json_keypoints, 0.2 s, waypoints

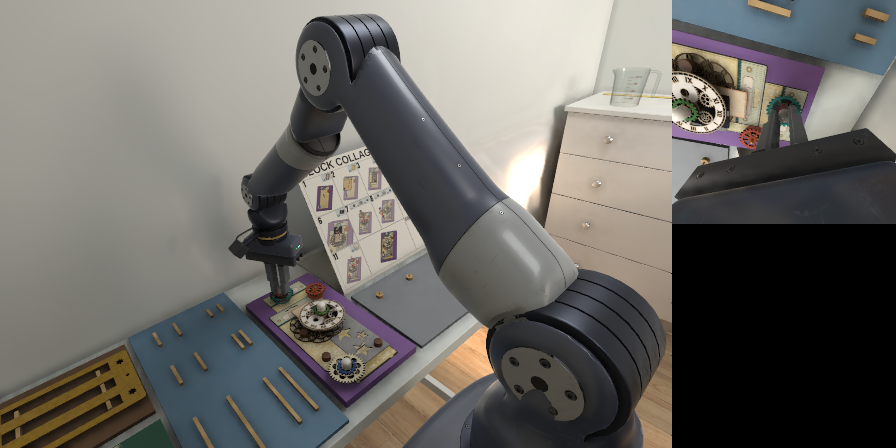R 598 9 53, 0 0 -100, 86 51 0, 15. Base. Camera -15 310 537, 71 -54 -46, -63 -77 -7
{"arm": {"points": [597.5, 9.0, 172.5, 582.8, 0.6, 52.5, 612.6, 18.4, 52.6]}, "base": [0.0, 0.0, 0.000]}

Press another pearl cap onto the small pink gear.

{"arm": {"points": [596.9, 8.5, 164.2, 588.3, 4.0, 44.2, 605.5, 14.2, 44.2]}}
